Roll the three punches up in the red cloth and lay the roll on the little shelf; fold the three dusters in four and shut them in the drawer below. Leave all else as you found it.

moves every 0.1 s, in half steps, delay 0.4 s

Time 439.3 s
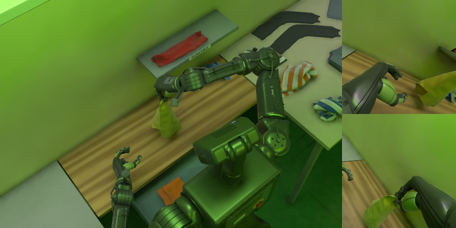C557 R473828485486599509415483550000t514536625i524546624m508549627r490543556l478541551e571798499 L440873446552537577583500444045t515483625i523423626m506423625r490460566l479461560e431866320

hold
R503498499
hold
hold
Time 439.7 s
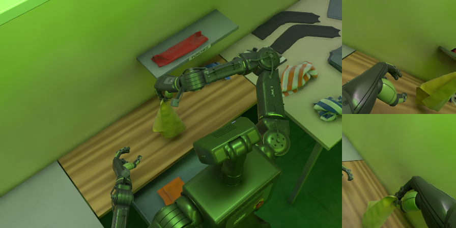C557 R473828485486599509415483550000t514536625i524546624m508549627r490543556l478541551e571798499 L440873446552537577583500444045t515483625i523423626m506423625r490460566l479461560e431866320

hold
hold
hold
hold
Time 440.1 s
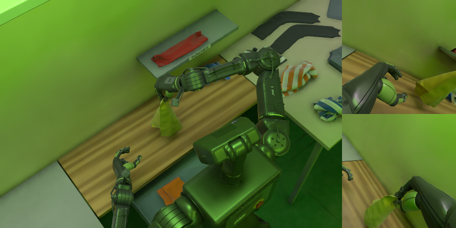C557 R473828485486599509415483550000t514536625i524546624m508549627r490543556l478541551e571798499 L440873446552537577583500444045t515483625i523423626m506423625r490460566l479461560e431866320

hold
hold
hold
hold
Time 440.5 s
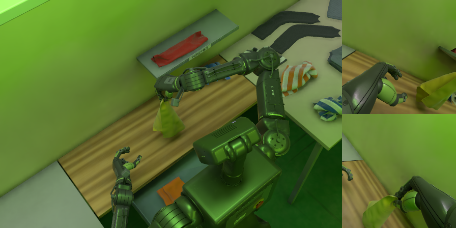C557 R473828485486599509415483550000t514536625i524546624m508549627r490543556l478541551e571798499 L440873446552537577583500444045t515483625i523423626m506423625r490460566l479461560e431866320

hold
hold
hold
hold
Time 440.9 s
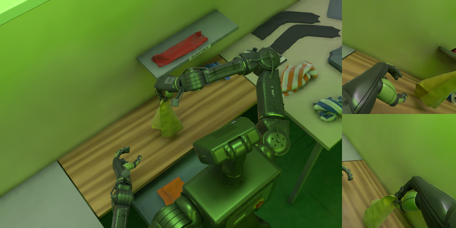C557 R473828485486599509415483550000t514536625i524546624m508549627r490543556l478541551e571798499 L440873446552537577583500444045t515483625i523423626m506423625r490460566l479461560e431866320

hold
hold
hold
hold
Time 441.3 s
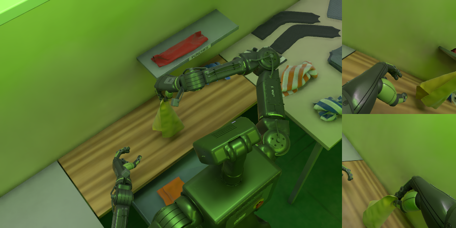C557 R473828485486599509415483550000t514536625i524546624m508549627r490543556l478541551e571798499 L440873446552537577583500444045t515483625i523423626m506423625r490460566l479461560e431866320

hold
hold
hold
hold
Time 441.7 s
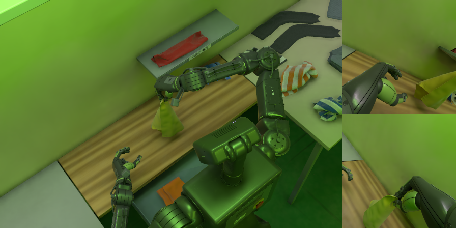C557 R473828485486599509415483550000t514536625i524546624m508549627r490543556l478541551e571798499 L440873446552537577583500444045t515483625i523423626m506423625r490460566l479461560e431866320

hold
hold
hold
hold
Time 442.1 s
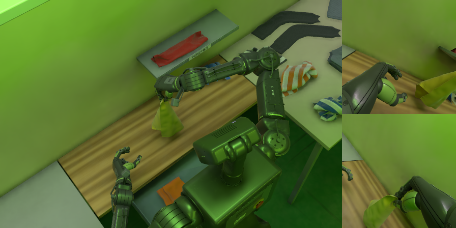C557 R473828485486599509415483550000t514536625i524546624m508549627r490543556l478541551e571798499 L440873446552537577583500444045t515483625i523423626m506423625r490460566l479461560e431866320

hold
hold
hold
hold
